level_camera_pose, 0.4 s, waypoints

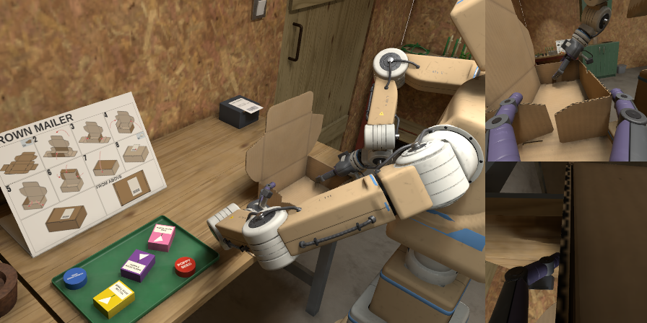R 313 772 1152, -50 73 46, -67 0 -74, 3, tips 0 -12 142, 0 8 142. L 190 727 962, 71 7 70, 69 9 -72, 126, tips 0 72 147, 0 -72 146. Base. Camera 1603, 4 54 84, 100 -8 0
R578693538450573546433500426003t500500500i500500500 L547682490571507570569509428126t500500500i500500500 B500500500

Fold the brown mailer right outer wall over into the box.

R578698539449572547433500426000t500502500i500495499 L548682490571507570569507428126i500502501
